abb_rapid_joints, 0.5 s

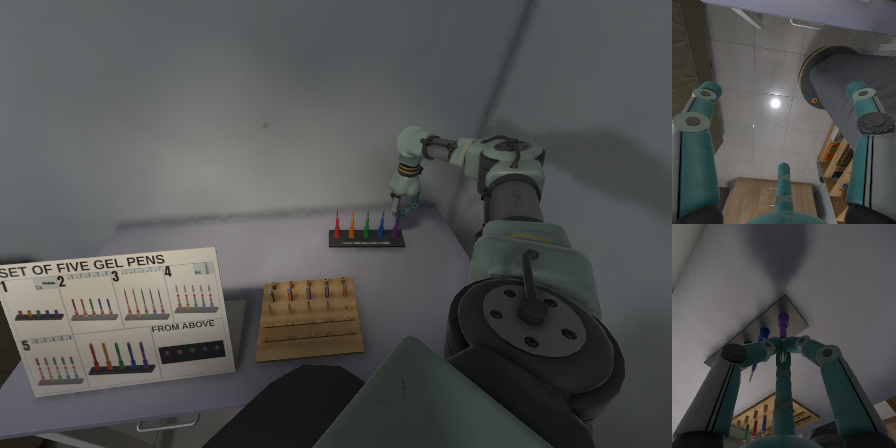R joints 78 76 -93 59 122 -90 -148, 408 -673 119, 0 0 -100, -92 39 0, 3, tips 0 -10 146, 8 4 146, -8 4 147. L joints 110 58 -81 126 -114 131 -67, 359 268 370, 0 1 -100, 0 -100 -1, 142, tips 0 82 147, 71 -41 147, -71 -41 147. Torso joints 377. Base. Head -45 42. Camera 84 -60 668, 52 -52 -67, -71 -71 0
T_ROB_R: MoveAbsJ [77.5,75.9,-92.9,59.1,121.8,-89.8,-148.0], vmax, fine, tool0;
T_ROB_R: g_MoveTo 2.9;
T_ROB_R: Set_thumb [0.0,-10.3,146.0];
T_ROB_R: Set_index [7.8,3.8,146.4];
T_ROB_R: Set_middle [-8.4,4.1,146.5];
T_ROB_L: MoveAbsJ [109.7,58.3,-81.4,126.0,-114.2,131.1,-66.7], vmax, fine, tool0;
T_ROB_L: g_MoveTo 142.1;
T_ROB_L: Set_thumb [0.0,82.0,146.6];
T_ROB_L: Set_index [71.1,-41.0,146.5];
T_ROB_L: Set_middle [-71.1,-41.0,146.5];
Set_torso [377.0];
Set_base [0.0,0.0,0.0];
Set_head [-44.9,42.1];

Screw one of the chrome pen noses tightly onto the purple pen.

T_ROB_R: MoveAbsJ [75.7,76.1,-90.3,59.5,120.9,-90.0,-165.7], vmax, fine, tool0;
T_ROB_R: g_MoveTo 0.5;
T_ROB_R: Set_thumb [0.0,4.5,137.4];
T_ROB_R: Set_index [-7.5,-5.5,136.6];
T_ROB_R: Set_middle [7.6,-7.1,135.4];
